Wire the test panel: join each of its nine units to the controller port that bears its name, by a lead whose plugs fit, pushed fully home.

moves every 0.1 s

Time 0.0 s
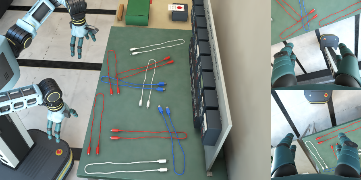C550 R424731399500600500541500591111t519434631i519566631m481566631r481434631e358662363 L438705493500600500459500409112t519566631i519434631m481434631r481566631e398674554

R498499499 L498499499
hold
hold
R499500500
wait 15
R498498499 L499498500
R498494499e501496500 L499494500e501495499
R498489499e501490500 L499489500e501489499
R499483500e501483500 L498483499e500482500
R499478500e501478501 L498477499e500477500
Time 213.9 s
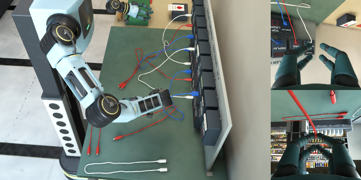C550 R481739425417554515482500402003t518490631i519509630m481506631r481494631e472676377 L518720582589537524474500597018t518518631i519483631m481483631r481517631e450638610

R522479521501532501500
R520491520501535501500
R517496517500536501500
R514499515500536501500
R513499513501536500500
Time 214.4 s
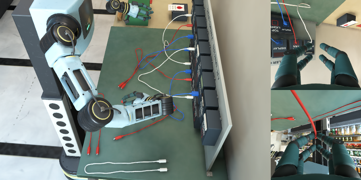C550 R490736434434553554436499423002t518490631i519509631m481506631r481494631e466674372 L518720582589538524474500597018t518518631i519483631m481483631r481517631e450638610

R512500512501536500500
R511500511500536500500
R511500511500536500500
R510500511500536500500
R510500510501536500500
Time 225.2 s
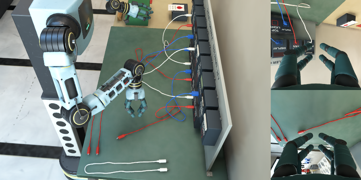C550 R499749428502592462600500505013t519485631i519515631m481514631r481486631e442705396 L518720583589537524474500597018t518518631i519483631m481483631r481517631e450638610

R493501490491526500500e565460464
R492501486487528502500e569455473
R492501486485530504500e564458489
R492500487484531506500e554464501
R493499488484531507500e544471508
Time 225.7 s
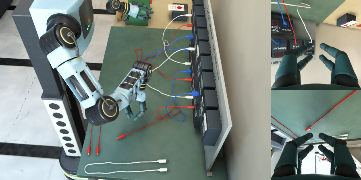C550 R495750423479583448593500463013t519485631i519515631m481514631r481486631e469688386 L518720582589538524474500597018t518518631i519483631m481483631r481517631e450638610

R494499489484530508500e535478512
R495500490485530509500e528483514
R496501490486530510500e522488514
R496501489488530511500e517490513
R495502489489529512500e514492512
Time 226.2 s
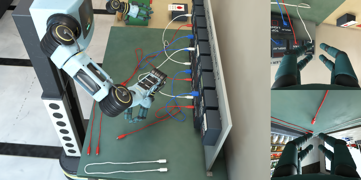C550 R493749419444565449567500426013t519485631i519515631m481514631r481486631e481681392 L518720583589538524474500597018t518518631i519483631m481483631r481517631e450638610

R493504489491526511500e511493509
R490508488493522510500e507496506
R487510488495516507500e503498502
R485511489e501497498
R486510491e501496497
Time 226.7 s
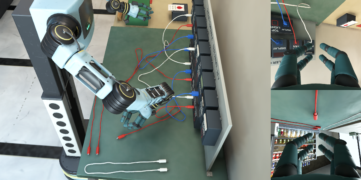C550 R488753415425553461546500411013t519485631i519515631m481514631r481486631e484679394 L518720583589538524474500597018t518518631i519483631m481483631r481517631e450638610

R490507494e502495498
Re503496500
hold
hold
hold
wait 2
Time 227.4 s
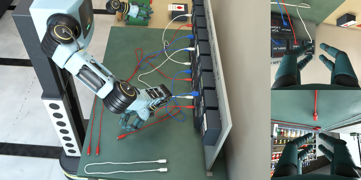C550 R486754414425553461546500411013t519485631i519515631m481514631r481486631e484678393 L518720583589538524474500597018t518518631i519483631m481483631r481517631e450638610

R498509499
R497518498
R495526498500501500500
R495529498
R495529498501500500500
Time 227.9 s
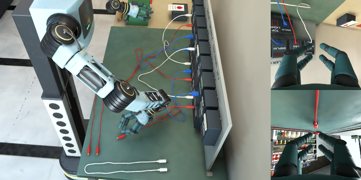C550 R485763414424553462545500411013t519485631i519515631m481514631r481486631e484682398 L518720583589538524474500597018t518518631i519483631m481483631r481517631e450638610

R496525498
R497520498
R497514499
R498509499500500499500
hold
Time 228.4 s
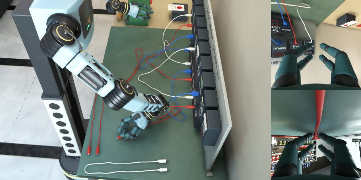C550 R484771413424553462545500411013t519485631i519515631m481514631r481486631e482686403 L518720583589538524474500597018t518518631i519483631m481483631r481517631e450638610

hold
R499501499t500501500
Ri500499500
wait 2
Rt500505500i500495500m500495500r500505500
R500501500
Rt500505500i500495500r500505500
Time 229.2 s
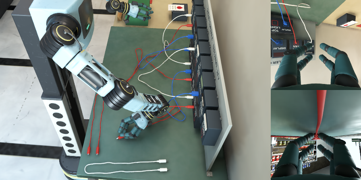C550 R484770413424553462545500411009t518488632i519514632m481511631r481489631e482687403 L518720583589538524474500597018t518518631i519483631m481483631r481517631e450638610

R500500500t500500499i500499500m500495500r500505500
Rt500499500i500499499m500495500r500505500
Rm500495500r500505500
Rt500503500i500494498m500498499r500503499
Rt500507498i500489496m500493496r500507496
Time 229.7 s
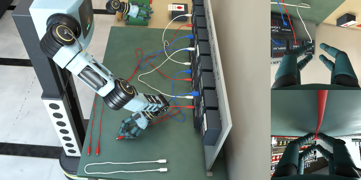C550 R485771413424553462545500411005t518490631i519512631m481507631r481493632e482687404 L518721583589538524474500597018t518518631i519483631m481483631r481517631e450638610

Rt500508497i500488496m500492495r500509495
Rt500505498i500493498m500494497r500506497
Rt500503499i500495499m500496499r500504499
hold
Ri500495498r500504498
Rm500496498
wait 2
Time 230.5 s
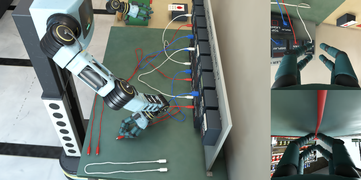C550 R485771414424553462545500411003t518491631i519510631m481507631r481494631e482687404 L518720583589538524474500597018t518518631i519483631m481483631r481517631e450638610

R499492499
R499483499
R499469499
R500457499500499500500
R502445497500496500500e510464471
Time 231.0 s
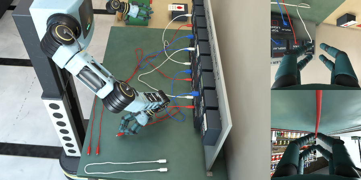C550 R485762414425554462546500411003t518491631i519510631m481507631r481494631e483682396 L518720583589537524474500597018t518518631i519483631m481483631r481517631e450638610

R504437495500492501500t500505499i500493498m500494498r500506498e513457475
R509438492500484501500t500505498i500492497m500493497r500507497e514459483
R514446489499476501500t500506498i500491497
R519461486499470501500t500507497i500490496m500491496r500509496
R521474485499467501500
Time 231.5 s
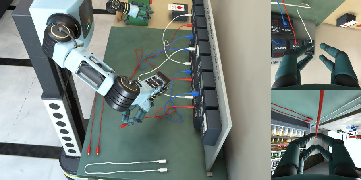C550 R490738410438554443567500426002t518491631i519510631m481506631r481494631e487666388 L518720583589537524474500597018t518518631i519483631m481483631r481517631e450638610

R522483484499465501500
R523488484499465501500
R522490484500465501500e507483502
R522492484500465500500e505481499
R522492483500465500500t500505498i500492497m500493497r500507497
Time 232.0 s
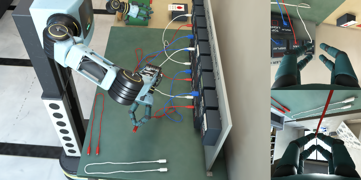C550 R501732402474553419595501470002t518492631i519510631m481506631r481494631e490659389 L518720583589538524474500597018t518518631i519483631m481483631r481517631e450638610

R521491483500465500500t500503499i500494498m500496499r500504499
R521491484500465500500
R521491484500465500500m500496498r500505498
R521492483500465500500m500495498e493474485
R521492483500465500500e487476479
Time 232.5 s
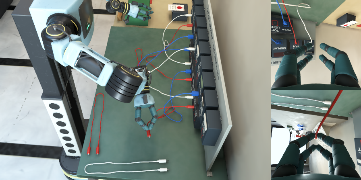C550 R512728395519553418597501523002t518491631i519510631m481507631r481494631e489649383 L518720583589537524474500597018t518518631i519483631m481483631r481517631e450638610

R521491483500465499500e475485469
R522491483500465499500e463492460
R521491483500465499500t500505498i500492497m500494497r500506497e451496455
R521491483500465499500i500491497m500493497r500507497e439500454
R521491483500464499500t500506497i500490496m500492496r500508496e427503456
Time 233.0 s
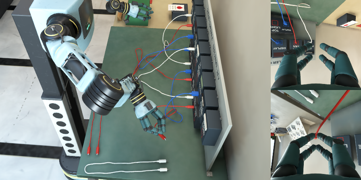C550 R523725388558554439572500569002t518491631i519510631m481506631r481494631e472645367 L518720582589537524474500597018t518518631i519483631m481483631r481517631e450638610

R522491483500464499500t500507497m500491496r500509496e421505463
R522491483500465499500e420506472
R521490483500466499500e428505482
R518491484499470499500e442503491
R515492485500474499500
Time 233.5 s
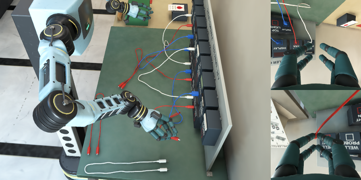C550 R533721383581554475529500596001t518492631i519510632m481506631r481494631e442647356 L518720582589537524474500597018t518518631i519483631m481483631r481517631e450638610

R511495488500480499500
R508496490500485499500
R504497494500491500500
Rt500504499i500492497m500494498r500506498
Rt500503499i500494497m500495498r500504498
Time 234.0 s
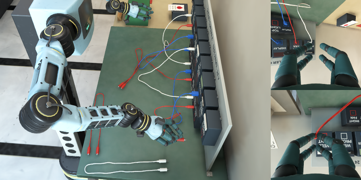C550 R537720380584553493508500600002t518492631i519510632m481506631r481494631e434647356 L518720582589538524474500597018t518518631i519483631m481483631r481517631e450638610

hold
Rr500505498
B499501500
B492506500
B480514500
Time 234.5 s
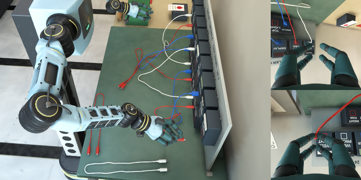C550 R536720380584554493508500600002t518491631i519510631m481506631r481494631e432647357 L518720583589538524474499597018t518518631i519483631m481483631r481517631e449638611

B468522500
B462527501
R494495505 B462527501
B469522501
B482512500
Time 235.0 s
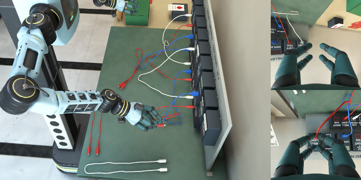C550 R517718396585553493508500600002t518491631i519510631m481506631r481494631e416647371 L498720599590537524474500596018t518518631i519483631m481483631r481517631e431638625

hold
hold
hold
hold
hold
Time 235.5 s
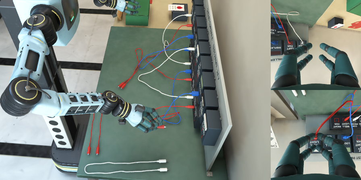C550 R519721394584554493508500600002t518491631i519510631m481506631r481494631e415647372 L500720597589538525474499597018t518518631i519483631m481483631r481517631e430638626

hold
hold
hold
hold
hold
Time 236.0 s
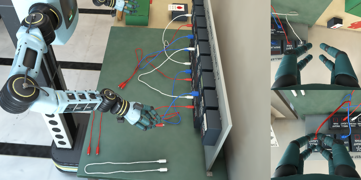C550 R518720396584553493508500600002t518491631i519510631m481506631r481494631e415647372 L499720599589538524474500596018t518518631i519483631m481483631r481517631e430638626

hold
hold
R507498498
R518499494
R531499490
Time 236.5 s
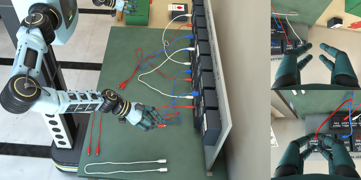C550 R520720395584553493508500600002t518491631i519510631m481506631r481494631e417647372 L498720599589537524474500596018t518518631i519483631m481483631r481517631e430638626

R540499488e531501504
R547500488
R549503491
R546504494t500505498i500492497m500494497r500507497
R540504496i500491497m500493497
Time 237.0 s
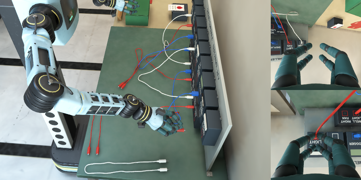C550 R540721390584553494508500600002t518491631i519510631m481506631r481494631e434648374 L499720598589538524474500596018t518518631i519483631m481483631r481517631e430638626

R531503497t500506497i500490496m500492496r500508496
R522502498m500491496r500509496
R512501499i500490496
R505501500t500505498i500491497m500493497r500508497
Rt500503499i500494498m500495498r500505498
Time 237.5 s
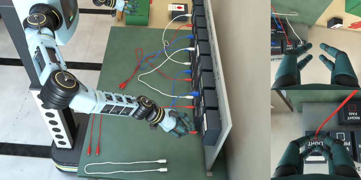C550 R550722389584553493508500600001t518492631i519510631m481506631r481494631e442649378 L499720598589538524474500596018t518518631i519483631m481483631r481517631e430638626

hold
hold
Rm500495498
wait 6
R502499500500498500500
R504499499500497501500
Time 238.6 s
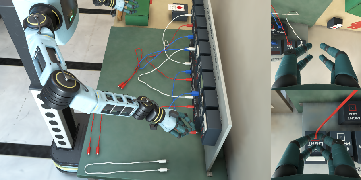C550 R550722389584553494508500600002t518491631i519510632m481507631r481494631e443649378 L499720598589538524474500596018t518518631i519483631m481483631r481517631e430638626

R506499498500496502500
R506499498500496503500
R504499499500496502500
hold
hold
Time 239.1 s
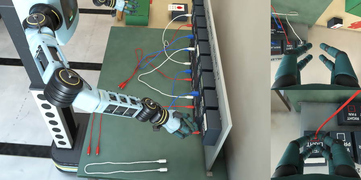C550 R553722389583556498502500600002t518491631i519510632m481507631r481494631e445648379 L499720598589538524474500596018t518518631i519483631m481483631r481517631e430638626

hold
hold
hold
R499500500
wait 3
R500500500500499502500
R502500500500498504500
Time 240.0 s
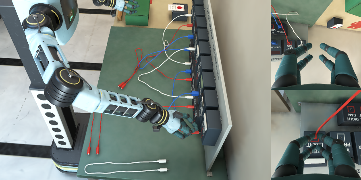C550 R553723389582557499501500600002t518491631i519510632m481507631r481494631e445647379 L499720598589537524474500596018t518518631i519483631m481483631r481517631e430638626

R504499499
R504499500
R503499499500500501500
hold
hold
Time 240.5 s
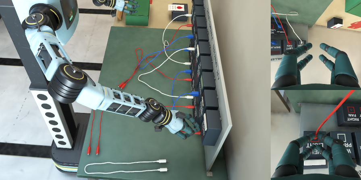C550 R554722388581559500500500600002t518492631i519510632m481507631r481494631e448645380 L498720598589537524474500596018t518518631i519483631m481483631r481517631e430638626

hold
hold
R502499501500500496500
R505499500500500492500
R508500498
R511500497
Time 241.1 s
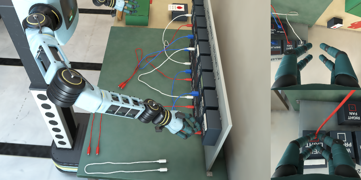C550 R555723389584555500500500600002t519492631i519510632m481507631r481494631e447650380 L498720598589537524474500597018t518518631i519483631m481483631r481517631e430638626

R513500498500500498500
R514501499
hold
hold
hold
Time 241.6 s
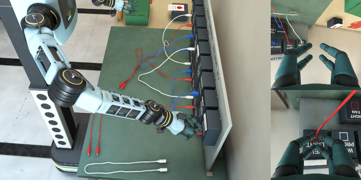C550 R557722388584554500500500600001t519493630i519511631m481507631r481494631e448651381 L497720599590537524474500597018t518518631i519483631m481483631r481517631e430638626

hold
R506501500t499503499i500492497m500494497r500506497
R502500500t499504499i500491497m500493497r500507497
R499500500
R497499500
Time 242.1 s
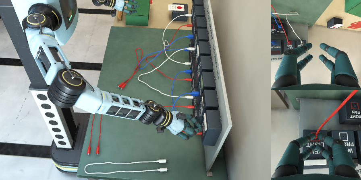C550 R556722388584554500500500600002t519492630i519510631m481506631r481494631e447651380 L498720599589537525474500596018t518518631i519483631m481483631r481517631e430638626

R497499500t500504499
hold
hold
hold
Rt500504498m500494497r500506497
R498500500t500499500i500497498m500500499r500500499
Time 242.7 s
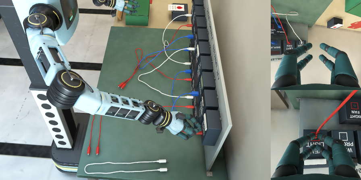C550 R556722388585553500500500600002t519492631i519510632m481506631r481494631e446651380 L499720599589538525474500596018t518518631i519483631m481483631r481517631e430638626

Rt500495500i500502499m500506500r500494500
Rt500494500i500504499m500508500r500492500
Rt500494500
Rt500497500i500503500
hold
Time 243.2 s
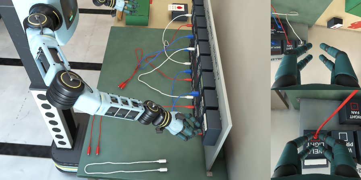C550 R556723388585553500500500600012t519485631i519514631m481514631r481487631e446651379 L499720598589538524474500596018t518518631i519483631m481483631r481517631e430638626

hold
R496496501500501499500
R489492501500503499500
R480485501500506499500
R469478502500507499500
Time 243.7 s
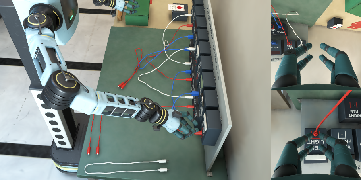C550 R552719388585553496505500600013t519485631i519515631m481515631r481486631e443650378 L499720598589538524474500596018t518518631i519483631m481483631r481517631e430638626

R456480504500509498500
R443489508500513496500
R435501511499519494500e465503491
R432512512498525491500e480507496
R432520514497528489500e499512501
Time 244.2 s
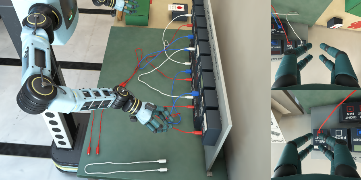C550 R526718391585546473530501595013t519485631i519515631m481515631r481486631e427648373 L498720598589537525474500596018t518518631i519483631m481483631r481517631e430638626

R432524515496529489500e516518506
R432526516495530489500
R432526516495530490500
R432527516496531493500e531543521
R432527515498531497500e524546524
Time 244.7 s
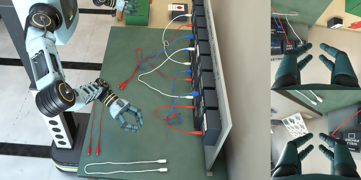C550 R497729397569533436568499573013t519485631i519515631m481515631r481486631e437660378 L499720599589538525474500596018t518518631i519483631m481483631r481517631e430638626

R439524513499528499500
R453518511501522501500e502534516
R466514509503516501500e480534509
R473512507504513502500e457538506
R475511503503512502500e445540508
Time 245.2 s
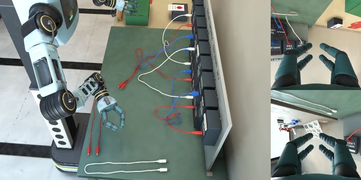C550 R479737402547536420586499550013t519485631i519515631m481515631r481486631e434676384 L499721599589538524474500596018t518518631i519483631m481483631r481517631e430638626

R473510501502512502500e442538513
R465513503504516502500e435539523
R454517506506521502500e430539533
R445521506508525503500e429533540
R439524505509527502500e434524542
